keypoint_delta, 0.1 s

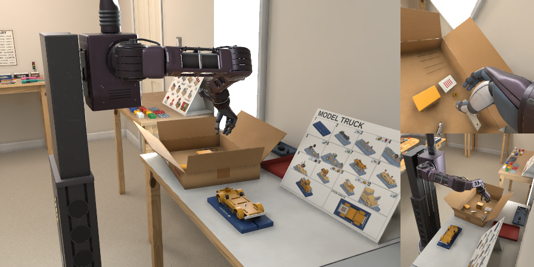R 80 432 1511, -22 97 -8, 73 22 65, 32, tips 13 17 105, 20 61 106, 5 62 106, -8 34 56, -18 33 50. Base. Camera 575, 0 28 96, 100 1 0

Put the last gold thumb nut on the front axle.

R496500499537513513527498511t500501500i500499500m500499500r500500499l500500500
